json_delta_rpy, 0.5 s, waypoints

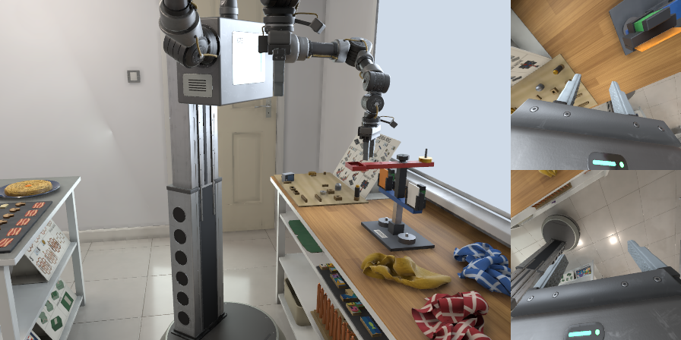R 459 -420 558, 0 0 -100, 48 -88 0, 110. L 466 358 248, 0 0 -100, -4 -100 0, 53. Base. Camera 905 -1287 629, -49 84 -26, 86 50 0

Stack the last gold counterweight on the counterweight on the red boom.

{"right": {"position": {"x": -0.1, "y": -0.2, "z": 0.0}}, "left": {"position": {"x": -155.1, "y": 110.0, "z": -79.1}, "rotation": {"roll": -0.1, "pitch": 0.1, "yaw": -24.3}}}
